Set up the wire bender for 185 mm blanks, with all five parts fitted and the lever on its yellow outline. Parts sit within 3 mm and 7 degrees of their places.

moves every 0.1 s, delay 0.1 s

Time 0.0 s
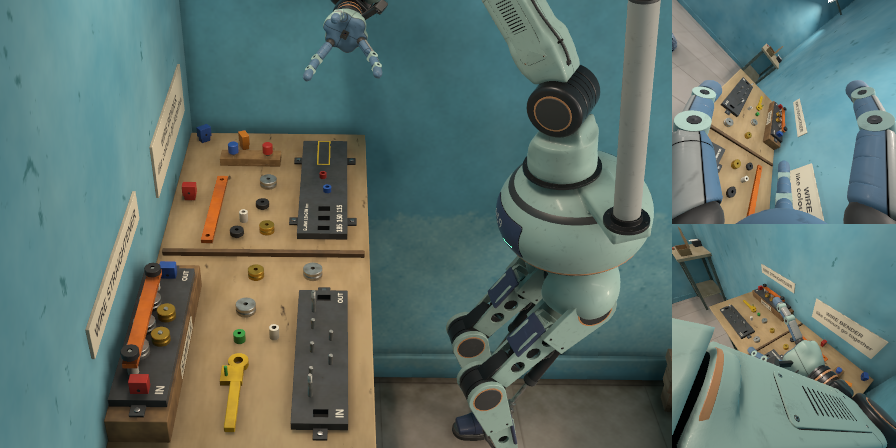C536 R499694663489507401408461507142t500418647i571541647m429541647e563640683

hold
B504502500
B513507500
B526514500
B538521500
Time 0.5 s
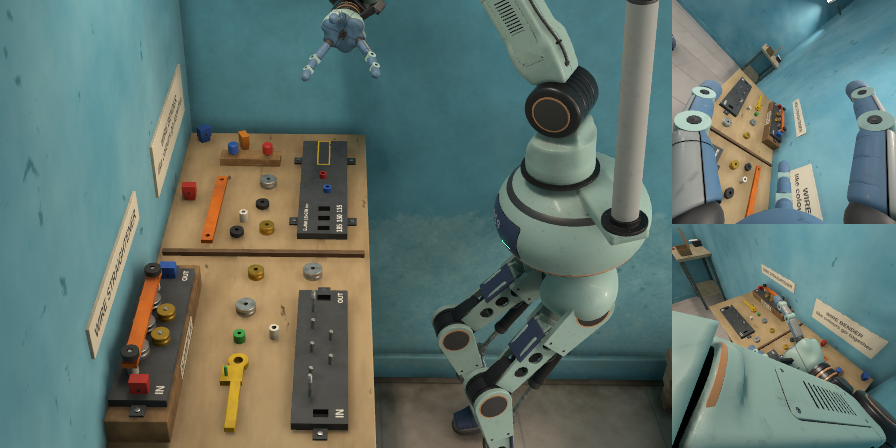C536 R495693660489507401408461507142t500418647i571541647m429541647e558640679

B546526500
B551528500
B553529500
B550528500
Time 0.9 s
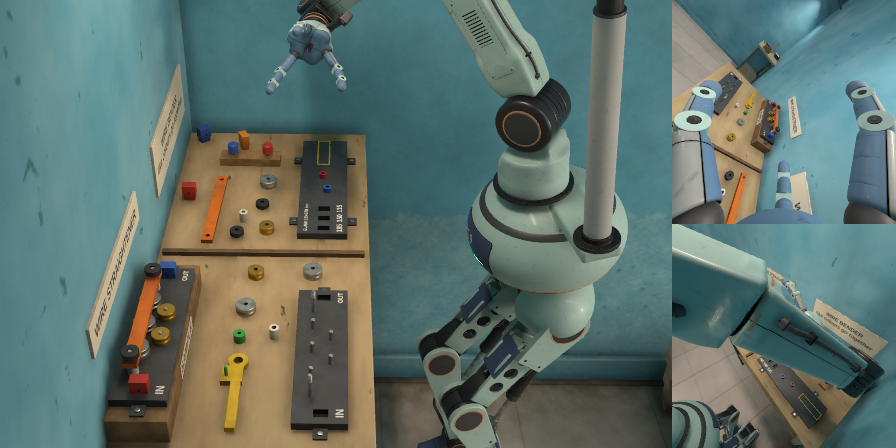C536 R473694642489507401408461507142t500418647i571541647m429541647e539640664

B544525500
B536519500
B524513500
B511506500
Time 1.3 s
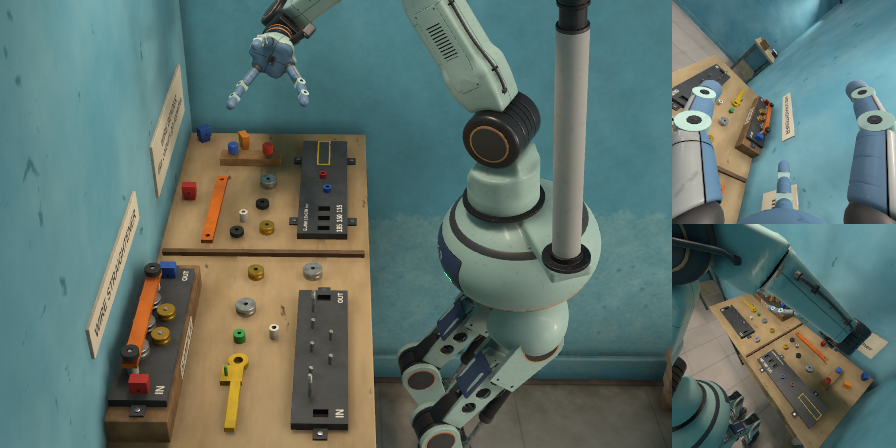C536 R460694632489507401408461507142t500418647i571541647m429541647e525640652

hold
hold
hold
hold
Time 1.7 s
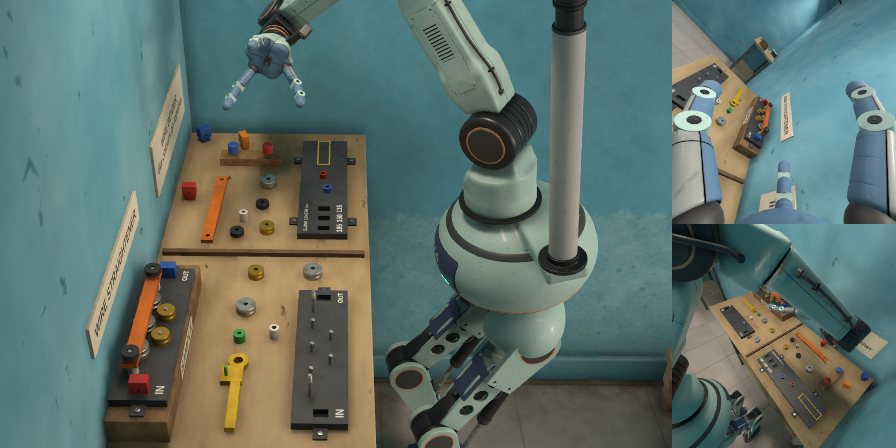C536 R461694632489507401408461507142t500418647i571541647m429541647e525640652

hold
hold
hold
R499508490504495500500t500502501i498499501m502499501
R497517477508490500500t500507502i492495503m508495503
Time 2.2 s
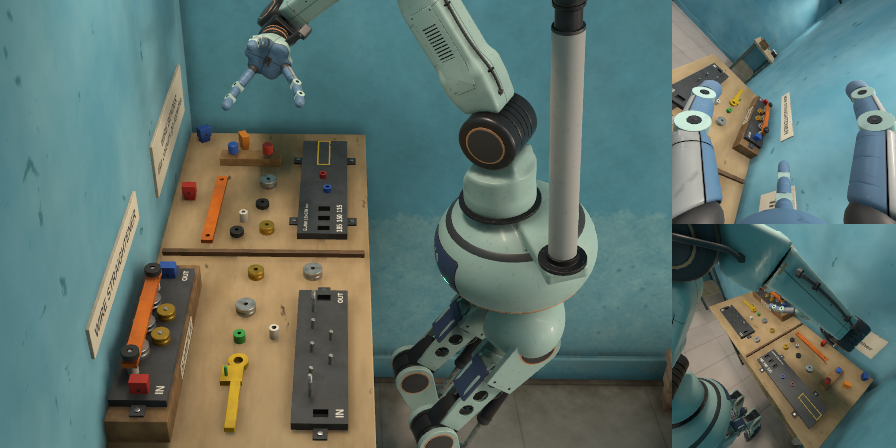C536 R461695630492510401408461504142t500418647i571541647m429541647e524640651

R495527466512485500500t500505500i496498500m504498500
R496534458516481501500t500504499i496498499m504498499
R497539454518478504500i500500498m500500498
R498539453519476506500t500507499i494497499m506497499
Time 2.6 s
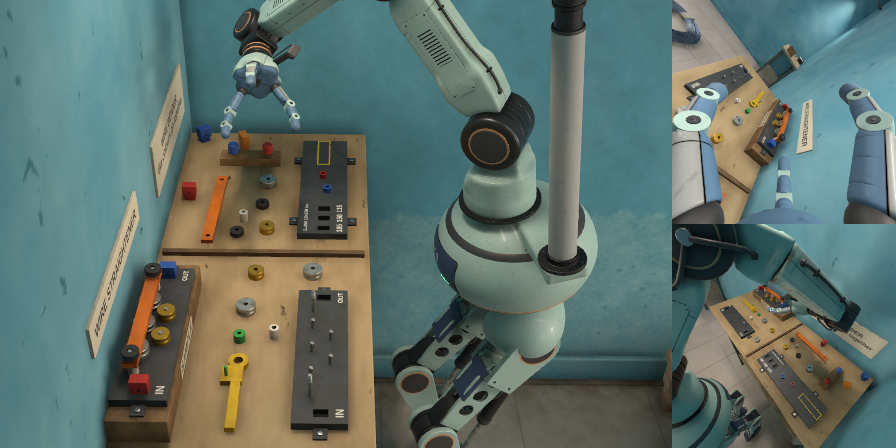C536 R460709614518531407413461470134t500424647i565537647m435537647e516644644

R498539454519476507500t500504502i494496502m506496502
R498538454519475510500t500512502i483490503m517490503
R497536456518475512500t500507499i497498499m503498499
R496533457517475513500t500507498i496498498m504498498
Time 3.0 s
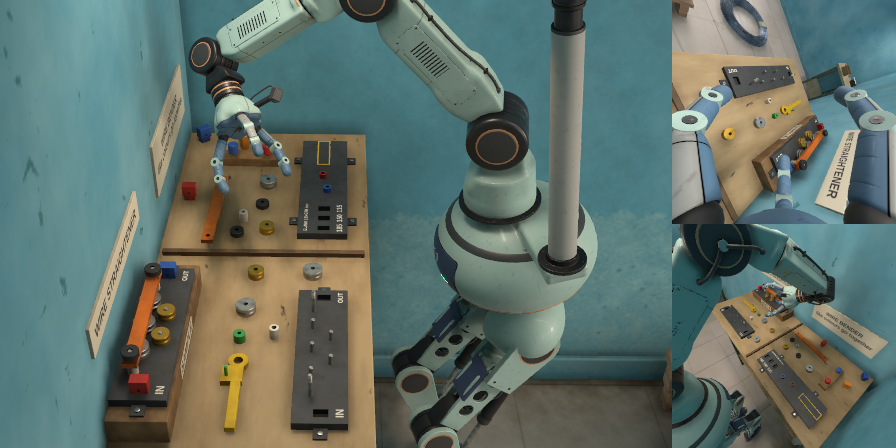C536 R460725597541555427433464435113t500433649i555531649m445531649e508649631

R495530457516475515500t500504498i498499497m502499497
R493528456514476516500t500506500i495497499m505497499
R492524453512476518500t500508500i496498500m504498500
R492521452511475519500t500509500i495497500m505497500
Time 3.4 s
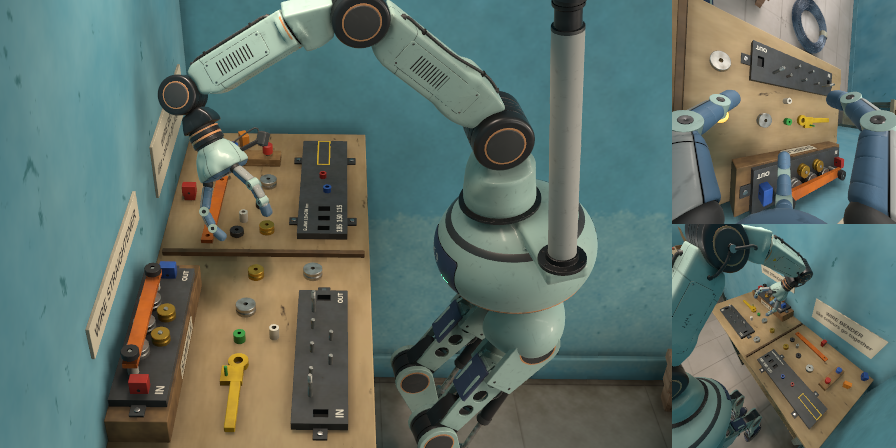C536 R457739579548578460471471409102t500440647i551529646m449529646e505655615

R492516450510476519500t500508500i495497500m505497500
R492513446508476520500t500506500i491495500m509495500
R494508442505476521500t500506500i496497500m505497500
R496503440503477521500t500506500i492495500m508495500
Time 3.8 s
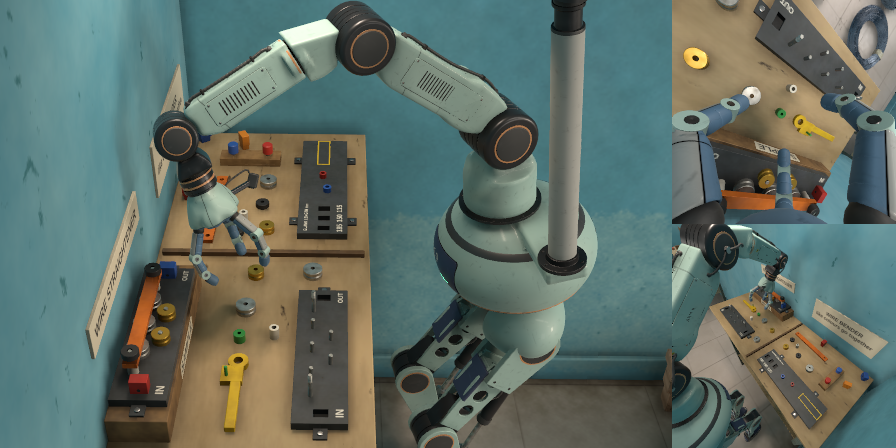C536 R453746558533594487514482403086t500450647i544526647m456526647e507659598

R498503438502478521500t500504500i496498500m504498500
R499509440502479519500t500504500i496498500m504498500
R499523453502483515500t500505500i496498500m504498500
R499537466502488511500t500503500i496498500m504498500
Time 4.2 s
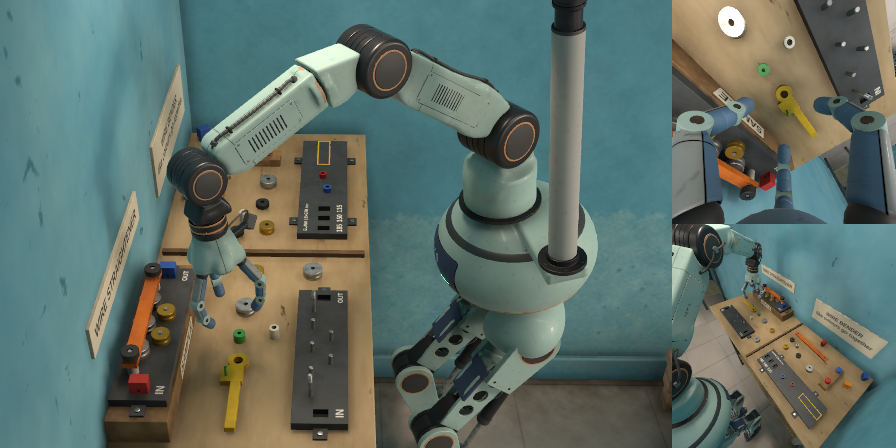C536 R451749532507600498548495413075t500455647i539523647m461523647e511663584

R499539483501494506500t500510498i486492497m514492497
R500530496t500504499i495497499m505497499
R500517501500500500500t500510498i489493497m511493497
Rt500496501i505503501m494503501
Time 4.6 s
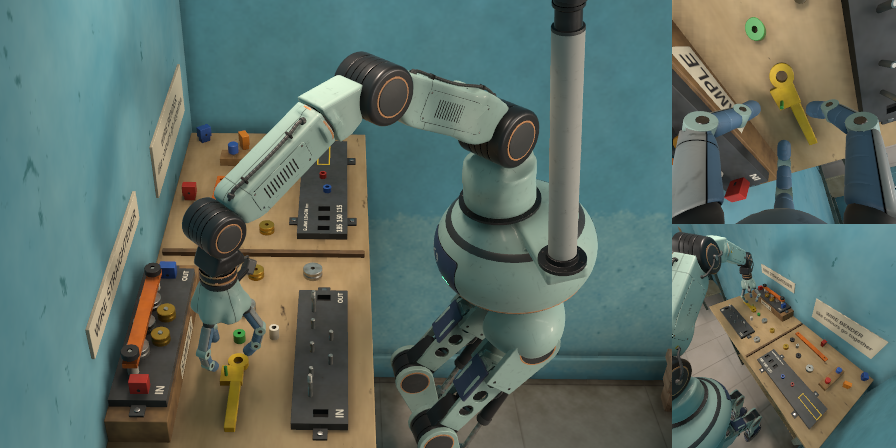C536 R450763526500600500556500417055t500463645i530517645m470517645e510669579

hold
hold
Rm497502501
R502502503t500500501i501500501m500500501
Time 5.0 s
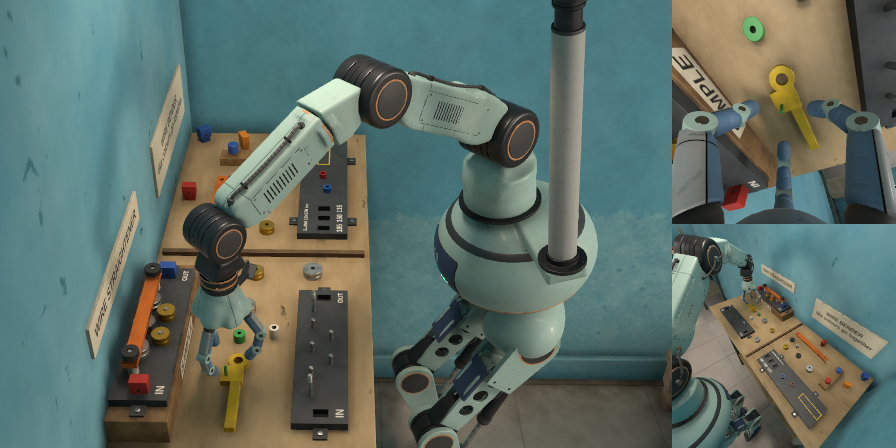C536 R450764526500600500556500417065t500459646i534520646m465520646e510669579

R506507507500499501500t500501500
R506513508t500502500i498499500m503499500
R504520504t500507498i491495498m509495498
R501523501t500503499i497498499m503498499
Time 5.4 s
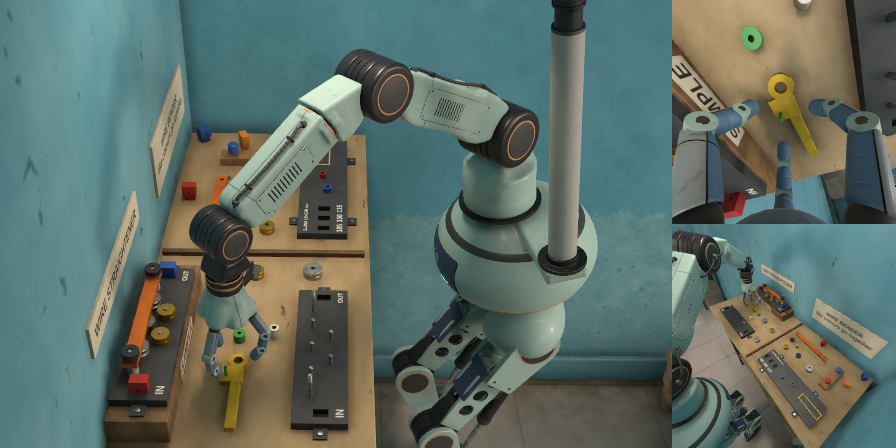C536 R452769528499600500556500417060t500461646i533519646m468519646e511668580

R500523500t500507499i491495498m509495498
R499516500t500503501i497499501m503498501
hold
R500502500t500503501i498499501m497501501
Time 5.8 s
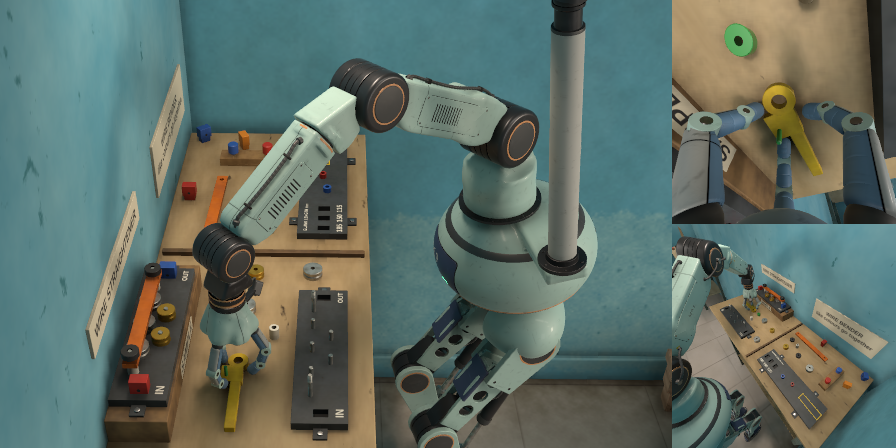C536 R452776528500600500556500417048t500467646i527516646m473516646e509671579

Rt500504500i497498500
Rt500505500i496498500
Rt500505500i497498500
Rt500505500i497498500
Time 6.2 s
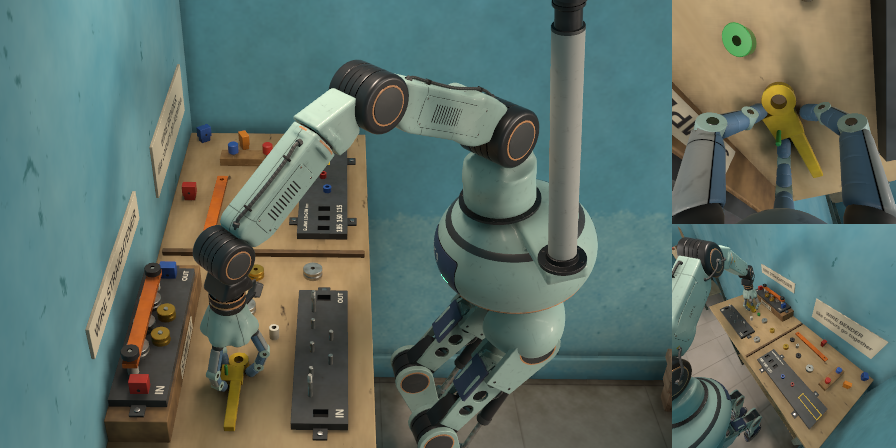C536 R452776528499600500556500417045t500471647i524514646m470517647e509671579

Rt500499500i497498500
Rt500499500i497498500
R500500500t500506498i494496498m507496498
Rt500517494i483490492m519489493
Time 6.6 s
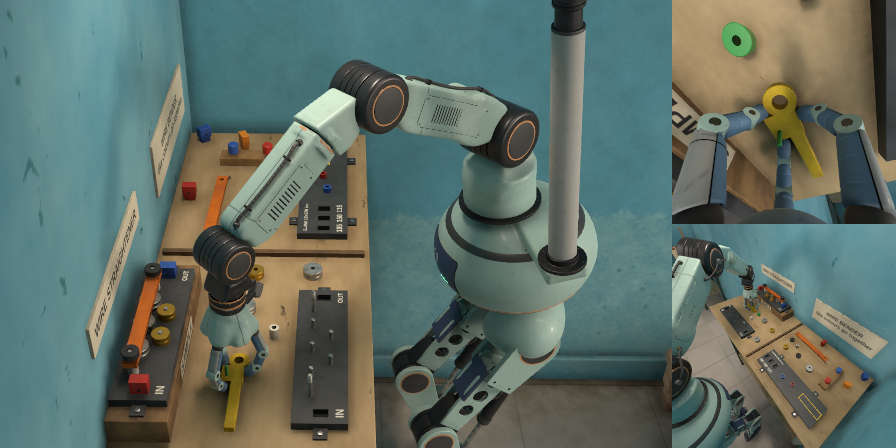C536 R452776528499600500556500417042t500472647i522512646m471517646e509671579

Rt500525489i473485484m529483486
R500492500t500525488i472483481m528484485
R500479500
R502465508500504500500t500523489i473483482m526483485
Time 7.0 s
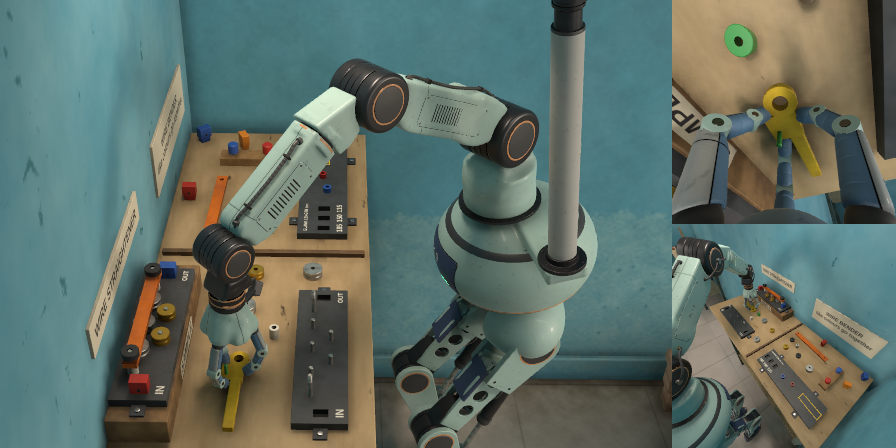C536 R452772528499600500556501417036t500475646i519512645m475516645e510669579

R506456521500512500500i474483483
R509459535500520500500
R511468548501528499500
R513481555502532499500
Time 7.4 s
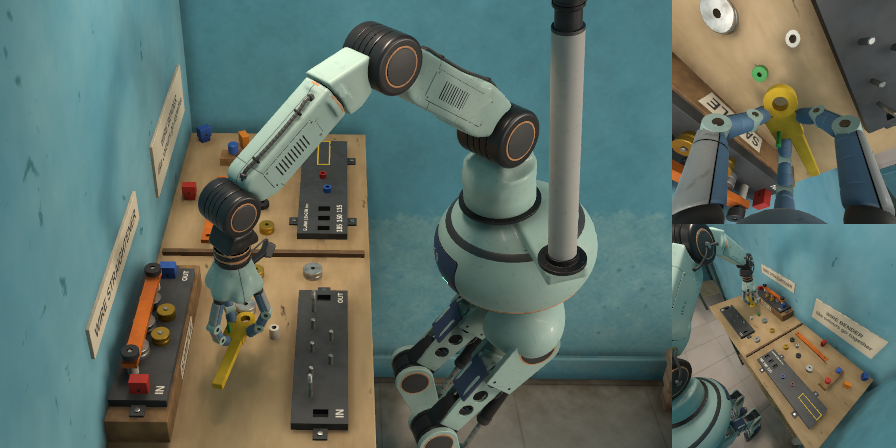C536 R456756545500600501526501403036t500475646i519513645m475516645e516654590

R513490558502534500500
R514495558502533501500
R514498556502533501500i475482483m526482485
R515499557502534501500
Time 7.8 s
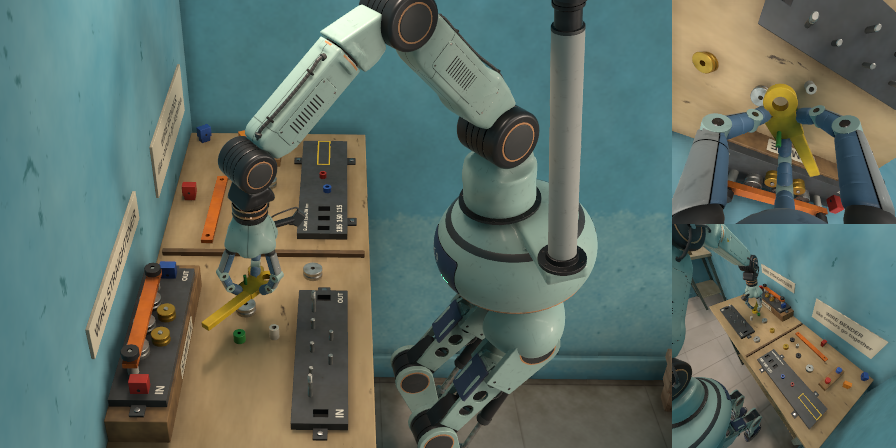C536 R462754567499600504482503402036t500475646i519512645m475516645e523642603

R514499558502534501500
R513499556502532501500
R514499557502533501500
R514499556502533502500
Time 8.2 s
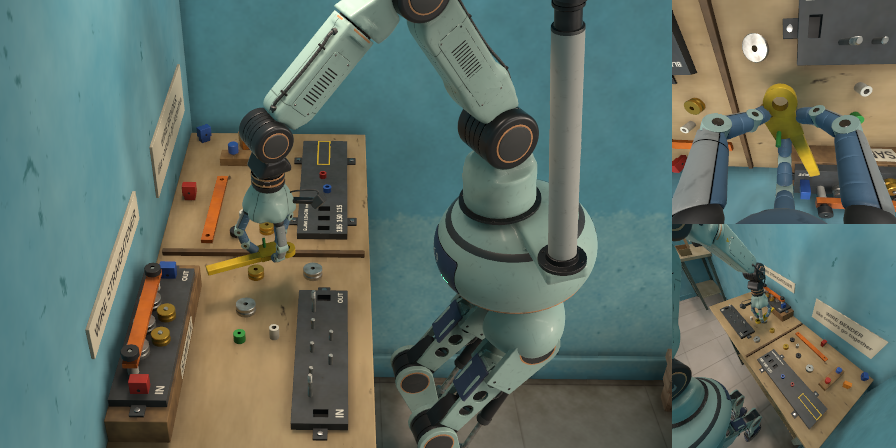C536 R468754591500600506437505422036t500475646i519512645m475516645e529635613

R514499557502533502500
R513499557503533503500
R513499557503533503500
R513499555502532503500
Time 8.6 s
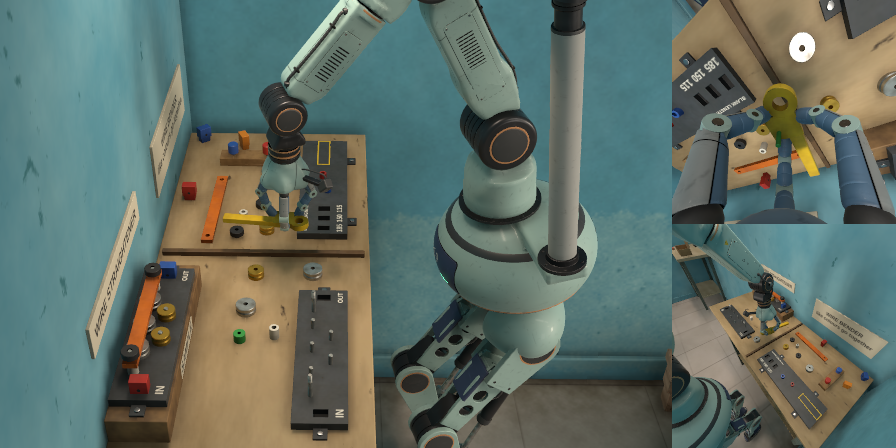C536 R474754616500600509407503462036t500475646i519512645m475516645e535631622

R514499556502532503500
R514499557503533504500
R514499558503534504500i476481483
R513499557503533504500
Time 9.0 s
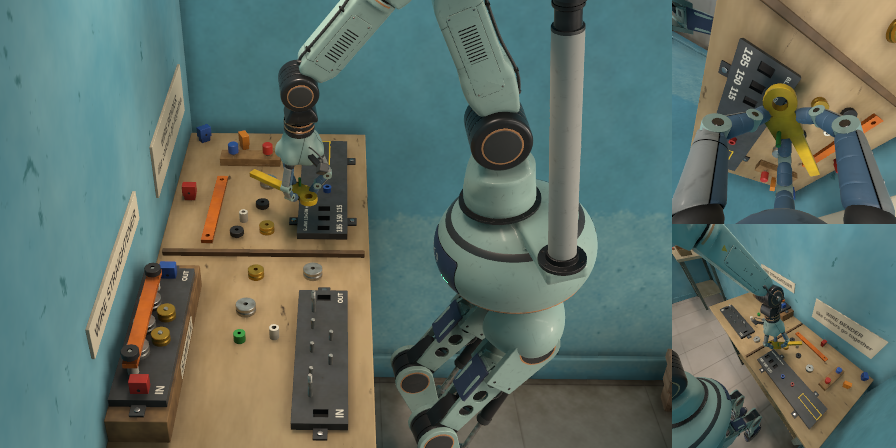C536 R480754640500599512401499511036t500475646i519512645m475516645e540629628

R513499558503533504500
R513499557503532505500
R514500558503533505500
R513505556503532505500
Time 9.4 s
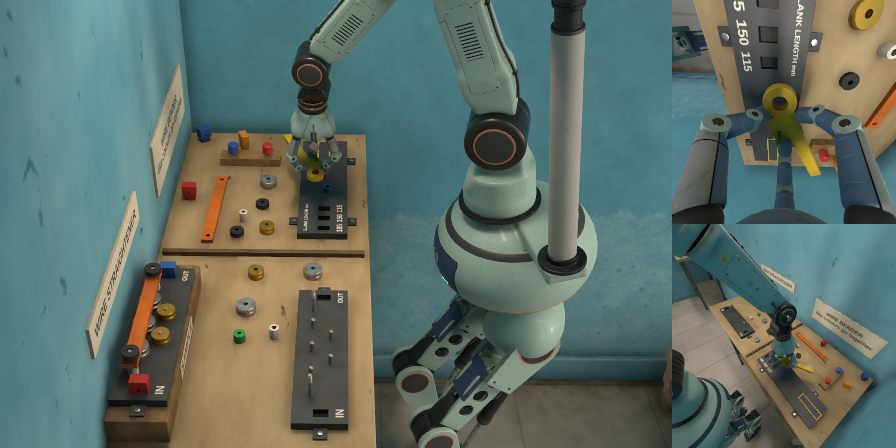C536 R487754665500599514418492556036t500475646i519512645m475516645e541628634

R512513554503531505500
R509519542502523504500
R505523523502513502500
R501519510
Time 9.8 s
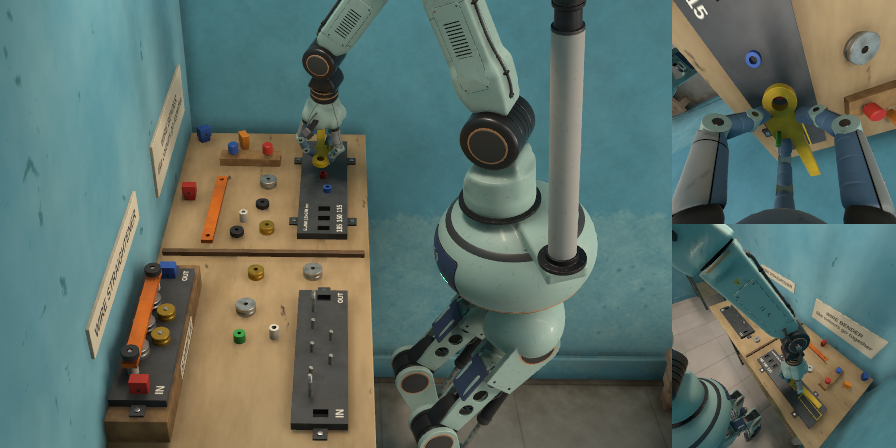C536 R491763683500599516443487581036t500475646i519512645m475516645e535632642

R499509502501501500500m525481485
hold
hold
R500499500
